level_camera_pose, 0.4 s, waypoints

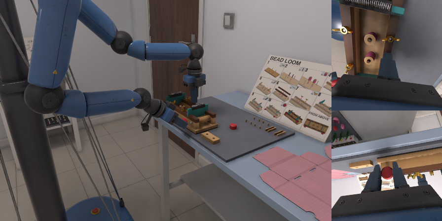R 53 449 926, 67 64 38, -50 1 86, 29. L 124 420 1114, 0 100 0, 86 0 50, 0. Base. Camera 515, -1 39 92, 100 2 0
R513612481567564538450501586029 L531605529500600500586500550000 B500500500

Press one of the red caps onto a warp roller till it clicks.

R516616483567564538450501586000
